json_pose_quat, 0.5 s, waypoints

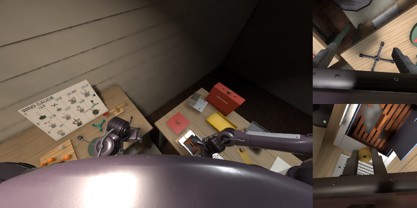R 247 -292 75, 0 0 -100, 96 -27 0, 25. L 269 148 234, 0 0 -100, 0 100 0, 110. Base. Camera 123 -1 842, 54 1 -84, 1 -100 0
{"right": {"position": [0.247, -0.292, 0.075], "rotation": [0.001, -0.797, -0.604, -0.001], "gripper": 0.025}, "left": {"position": [0.269, 0.148, 0.234], "rotation": [0.001, 0.000, -1.000, 0.000], "gripper": 0.110}, "base": [0.000, 0.000, 0.000]}

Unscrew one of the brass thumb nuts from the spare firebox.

{"right": {"position": [0.246, -0.292, 0.075], "rotation": [0.004, -0.695, -0.719, 0.001], "gripper": 0.037}}
